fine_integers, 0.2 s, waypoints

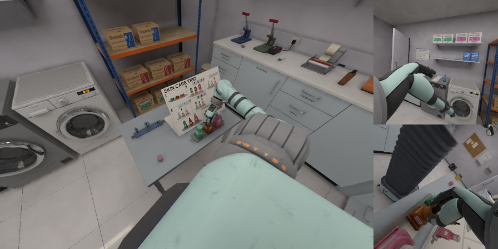R 256 -505 88, 0 -1 -100, 2 100 -1, 19, tips 11 24 104, 20 55 105, 5 55 105. L 284 453 470, 65 -61 -46, -76 -51 -40, 81, tips 13 10 103, 18 -89 104, 3 -89 105. Base. Head -49 51. Camera 43 -57 656, 41 -47 -78, -75 -66 1
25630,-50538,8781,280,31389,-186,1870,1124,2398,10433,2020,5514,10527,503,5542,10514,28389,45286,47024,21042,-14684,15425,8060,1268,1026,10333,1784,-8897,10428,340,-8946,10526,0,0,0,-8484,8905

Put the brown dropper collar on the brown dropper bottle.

25557,-50576,8456,7337,30537,13,393,1522,4478,9753,1758,4336,10162,548,4663,10187,28360,45160,47088,21047,-14687,15422,8060,1267,1024,10334,1784,-8896,10429,340,-8945,10527,2,8,3,-8468,8906
